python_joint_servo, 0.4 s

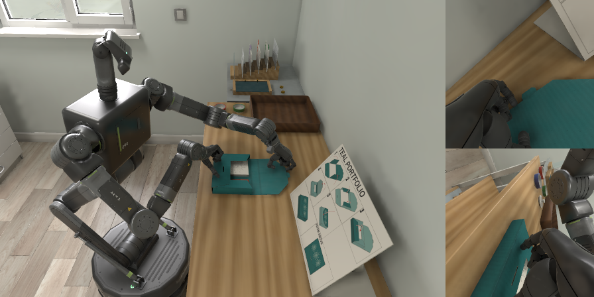R joints 49 4 -63 110 39 -71 -41, 384 171 47, 55 20 -81, -34 94 0, 64, tips 17 -9 122, 16 96 126, 6 44 75, -10 40 66, -21 39 60. L joints 57 33 -40 79 30 -84 44, 626 295 10, -10 -4 -99, -93 -35 10, 28, tips 16 -18 106, 16 -78 109, 6 -43 74, -10 -40 66, -21 -39 60. Torso joints 229. Base. Camera 771 -752 907, -30 74 -61, 93 38 1
right.servo_j([0.861, 0.068, -1.095, 1.924, 0.677, -1.237, -0.712])
right.gripper.move(0.064)
right.move_thumb(0.017, -0.009, 0.122)
right.move_index(0.016, 0.096, 0.126)
right.move_middle(0.006, 0.044, 0.075)
right.move_ring(-0.010, 0.040, 0.066)
right.move_little(-0.021, 0.039, 0.060)
left.servo_j([1.003, 0.579, -0.690, 1.378, 0.528, -1.469, 0.775])
left.gripper.move(0.028)
left.move_thumb(0.016, -0.018, 0.106)
left.move_index(0.016, -0.078, 0.109)
left.move_middle(0.006, -0.043, 0.074)
left.move_ring(-0.010, -0.040, 0.066)
left.move_little(-0.021, -0.039, 0.060)
torso.move(0.229)
base.move(0.000, 0.000, 0.000)

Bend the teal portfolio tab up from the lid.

right.servo_j([0.857, 0.070, -1.098, 1.922, 0.674, -1.234, -0.714])
right.gripper.move(0.062)
right.move_thumb(0.018, -0.008, 0.123)
right.move_index(0.016, 0.094, 0.127)
left.servo_j([1.038, 0.607, -0.695, 1.457, 0.555, -1.546, 0.801])
left.gripper.move(0.026)
left.move_index(0.016, -0.073, 0.107)
left.move_little(-0.021, -0.039, 0.059)
